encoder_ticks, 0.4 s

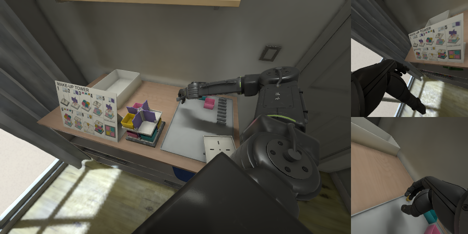R joints 94 76 -118 104 32 -44 83, 539 -429 151, 17 -3 -98, 92 -36 17, 20, tips 13 23 105, 20 55 105, 5 55 105, -8 34 56, -18 33 50. L joints -24 127 29 118 89 -50 57, 504 263 368, 0 0 -100, -100 0 0, 81, tips 13 10 103, 18 -89 104, 3 -90 105, -11 -90 102, -24 -88 86. Torso joints 818. Base. Head -38 49. Camera 115 -49 645, 52 -40 -76, -61 -79 0
3113,2918,704,3237,2414,1550,2992,20,13,23,105,20,55,105,5,55,105,-8,34,56,-18,33,50,1774,3496,2381,3393,3060,1481,2691,81,13,10,103,18,-89,104,3,-90,105,-11,-90,102,-24,-88,86,818,0,0,2048,1617,2605

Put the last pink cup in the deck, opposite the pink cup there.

3033,2941,695,3129,2322,1517,3185,20,13,23,104,20,55,105,5,55,105,-8,34,55,-18,33,50,1774,3496,2381,3393,3060,1481,2691,81,13,10,103,18,-89,104,3,-90,105,-11,-90,102,-24,-88,86,818,0,0,2048,1618,2604
